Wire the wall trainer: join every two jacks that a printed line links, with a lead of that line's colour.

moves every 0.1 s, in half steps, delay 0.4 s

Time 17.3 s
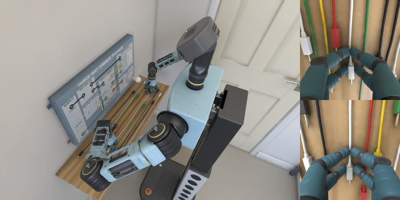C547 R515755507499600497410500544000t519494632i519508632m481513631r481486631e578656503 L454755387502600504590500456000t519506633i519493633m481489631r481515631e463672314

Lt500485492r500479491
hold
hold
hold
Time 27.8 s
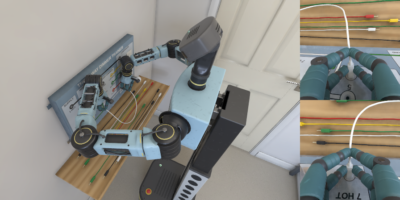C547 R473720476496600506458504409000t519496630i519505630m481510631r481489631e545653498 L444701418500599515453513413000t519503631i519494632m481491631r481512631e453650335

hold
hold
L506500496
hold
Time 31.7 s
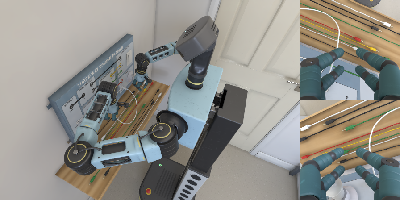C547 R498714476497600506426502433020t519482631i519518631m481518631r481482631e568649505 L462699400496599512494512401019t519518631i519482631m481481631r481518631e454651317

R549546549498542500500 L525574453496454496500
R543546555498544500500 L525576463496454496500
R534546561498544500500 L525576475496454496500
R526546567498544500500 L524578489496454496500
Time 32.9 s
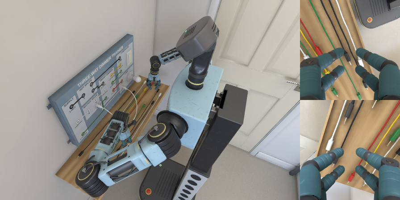C547 R519737503500600501400500504020t519482631i519518631m481518631r481482631e587647503 L475735384498600502569503428019t519518631i519482631m481481631r481518631e462667309

R489520556500530500500 L425516558500478500500
R493512536500520500500 L439506538502486500500
R495506520500512500500 L459502523
R500502508
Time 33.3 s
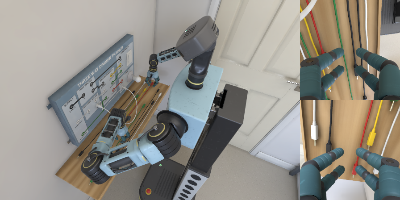C547 R517744518500600500405500530020t519482631i519518631m481518631r481482631e582650504 L469744396500600500584500446019t519518631i519482631m481481631r481518631e462673322

L492498504
hold
hold
L500498498500500500500
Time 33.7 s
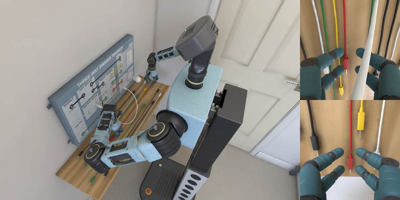C547 R515747526500600499410501543020t519482631i519518631m481518631r481482631e577652504 L457747405500600499589499455019t519518631i519482631m481481631r481518631e462673331

hold
hold
hold
R504518496498500502500 L496514494504498498500t500498500i500502500m500503500r500498500
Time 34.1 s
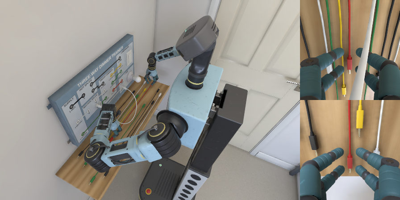C547 R515747526500600499410501543020t519482631i519518631m481518631r481482631e577652504 L457747405500600500589500455019t519518631i519482631m481481631r481518631e462673331

R504536496496502504500 L492528492506496498500t500497499i500506498m500505498r500495498
R504546494 L492536492506496498500t500488495i500519492m500518492r500481492
R504540496 L498534492t500496499i500506498m500506498r500494498
R502526496 L506522492t500490496i500515493m500516493r500485493
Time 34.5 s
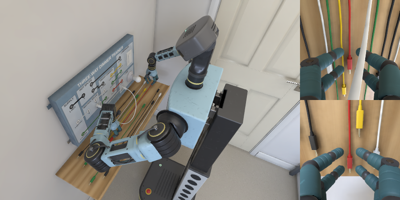C547 R515747526500600499410501543020t519482631i519518631m481518631r481482631e577652504 L457747405500600500589500455019t519518631i519482631m481481631r481518631e462673331

L514510490502500500500t500506503i500491504m500492504r500509504
hold
L508500494
L502506496502500498500m500493503
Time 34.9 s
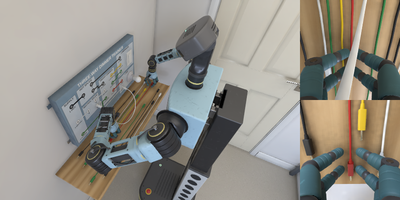C547 R516754526499600497410500544020t519482631i519518631m481518631r481482631e575656503 L456752404501600503590500457000t519510628i519494627m481492627r481507627e464676330

Rr500499500 L500510498504500498500
L500514498m500495502
L502514498
Rm500501500 L504512496502500498500m500498502
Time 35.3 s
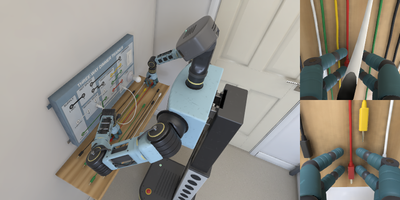C547 R516755526499600498410500544020t519482631i519518631m481518631r481483631e575656503 L457753403501600503590500457011t519515631i519487630m481487629r481514630e464676329

Lm500501501
Lm500502501
hold
L502506498m500503500
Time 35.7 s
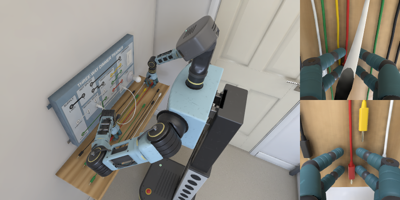C547 R516755526499600498410500544020t519482631i519518631m481518631r481482631e575656503 L457754404501600505590501457014t519515631i519485631m481482631r481515631e464676328

Rr500499501 Lm500504500
Rm500501501 L500496500498500498500t500503500i500497500m500501500r500503500
L498478502494500500500
L494460504492500502500e486480514
L492452504492500504500
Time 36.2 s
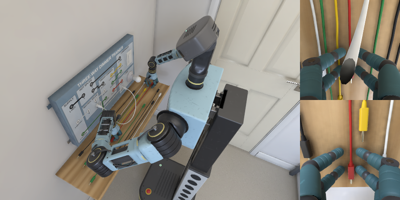C547 R516755526499600498410500544020t519482631i519518631m481518631r481482631e575656503 L457754403501600506590501457014t519515631i519485631m481482632r481515631e464676328

L492460502m500499499
L496476502496500502500
Rr500498501
hold
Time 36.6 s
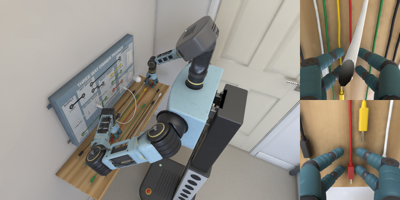C547 R516755526499600498410500544020t519482631i519518631m481518631r481482631e575656503 L456751404501600502590500457019t519518631i519483631m481483632r481518631e464675329

hold
hold
L504508496502496498500t500499500
Rm500502500 L508520494506492496500t500493498i500510497m500510497r500489497
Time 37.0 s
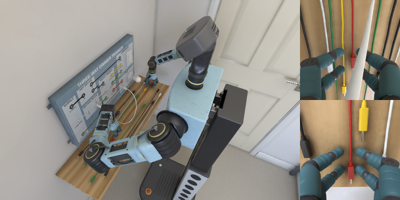C547 R516755526499600498410500544020t519482631i519518631m481518631r481482631e575656503 L456747404500600500590500457020t519518631i519482631m481482631r481518631e462673330

L508534492506492496500t500497500i500502500m500502500r500497500
L506540494504494498500t500490496i500515494m500515494r500485494
L504536496502496498500t500502501i500498501m500498501r500502501
L502528498i500496502m500496502r500504502
Lm500493503
Rm500499500 Lt500502501r500509504
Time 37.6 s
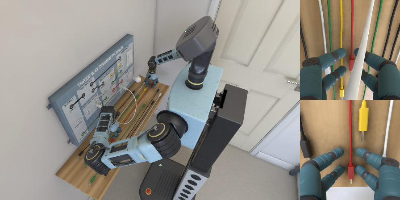C547 R516755526499600498410500544020t519482631i519518631m481518631r481482631e575656503 L457750404501600502592500460011t519514630i519487630m481487630r481513630e463675329

Lr500510505
Lr500512505
Lr500511505
Rr500497500 Lr500506503
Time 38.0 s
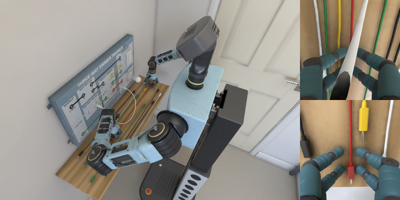C547 R516755526499600498410500544020t519482631i519518631m481519631r481483631e575656503 L457754404502600503592499461013t519515631i519486630m481486630r481508628e464676329

Lr500500501
Lr500499500
Rt500505500i500495500m500496500r500503500 Lt500495500i500505500m500504500r500493500
Lr500493499
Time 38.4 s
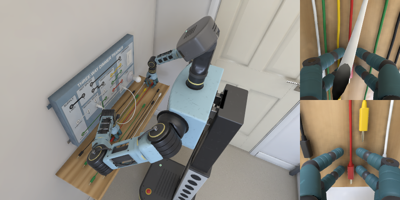C547 R516755526499600498410500544020t519482631i519518631m481518631r481482631e575656503 L457755404502600502592499461015t519516631i519485631m481485631r481518632e464676330

R502500498t500505500i500495500r500504500 Lt500495500i500505500m500504500r500493499
Rt500505500i500495500m500495500r500504500 Lt500495500i500505500m500504500r500493499
Rt500505500i500495500r500504500 Lt500495500i500505500m500499500r500498499
Rt500505500i500495500m500496500r500504500 Lt500495500i500505500m500499500
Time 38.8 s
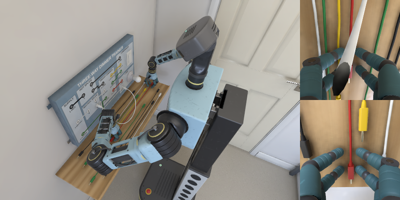C547 R516755526499600498410500544015t519484631i519516631m481517631r481482631e575656503 L457755404502600502592499461011t519513631i519486631m481486631r481517632e464676330

Rt500505500i500495500m500495500r500504500 Lt500495500i500505500
Rt500505500i500495500m500499500r500499500 Lt500494500i500506500
Rt500502499i500496499m500496499r500504499 Lt500493499i500507499r500499500
Rt500507497i500489495m500487495r500512496 Lt500495498i500506497m500504499r500496499
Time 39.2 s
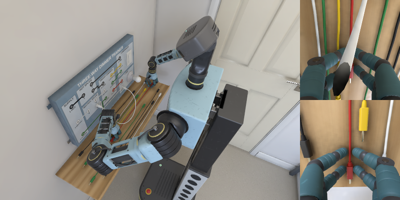C547 R516755526499600498410500544003t519490631i519510631m481513631r481486631e575656503 L457755404502600503592499461000t519507631i519492631m481488631r481514632e464676330

Rt500512494i500482490m500480491r500520492 Lt500489495i500514493m500513496r500487496
Rt500513493i500480489m500479490r500521490 Lt500485492i500521489m500519492r500481492
Lt500484491i500523487m500520490r500479490
Rt500512494 L502500498
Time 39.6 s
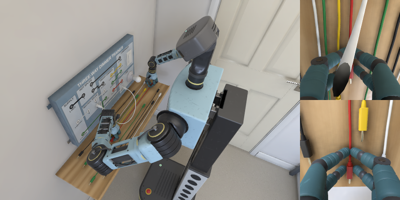C547 R516755526498600498410500544000t519493631i519508632m481512631r481486631e575656503 L457755404502600503592499461000t519506633i519493633m481487631r481514631e464676329

hold
hold
hold
hold
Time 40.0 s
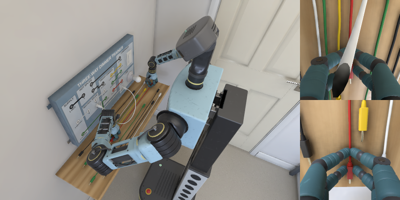C547 R516755526499600498410500544000t519495630i519506631m481511631r481489631e575656503 L457755404502600503592499461000t519504632i519493632m481489631r481512631e464676329

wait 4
R502498496 L500498498
R502492496 L500492498
R502484496 L500484498
R500472498 L500472498
R500464498 L502466498
R500470498 L502472498
hold
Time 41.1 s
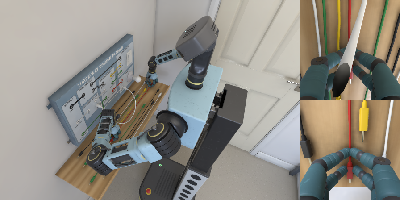C547 R516754526499600498410500544000t519495630i519506631m481511631r481489631e575656503 L457754404502600503592499461000t519504632i519493632m481489631r481512631e464676329

hold
hold
hold
hold
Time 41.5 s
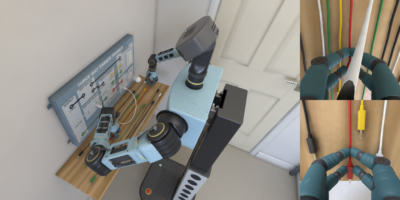C547 R516750526499600498410500544000t519495630i519506631m481511631r481489631e577654503 L457749404502600503592499461000t519504632i519493632m481489631r481512631e463675328

hold
R502494492500496502500 L514496488502502502500
R504490484500492502500 L531492479502506502500
R507482466500482502500 L559482461506514502500
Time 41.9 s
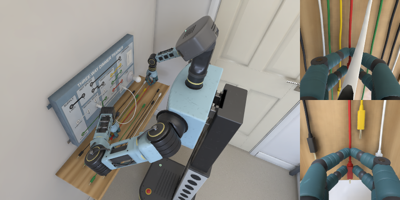C547 R516750526499600497410500544000t519495630i519506631m481511631r481489631e577654503 L457749404502600503592499461000t519504632i519493632m481489631r481512631e463675328

R509474448500474502500 L581468444508522502500e502486434
R514464428500464504500 L592448434512530504500e500474418
R514456412500458504500 L588428434514536504500
R514450402500454504500 L569414450514542506500
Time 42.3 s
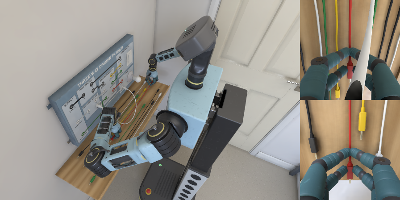C547 R516748524498600497409499540000t519495630i519506631m481511631r481489631e579652504 L461748402501600504591501458000t519504632i519493632m481489631r481512631e463675324

R511448398498452504500 L549408469514544506500
R505448400498452504500 L534412497514546506500
R498448404498452504500 L523420521516548506500
R490450410498454504500 L521430545516548506500
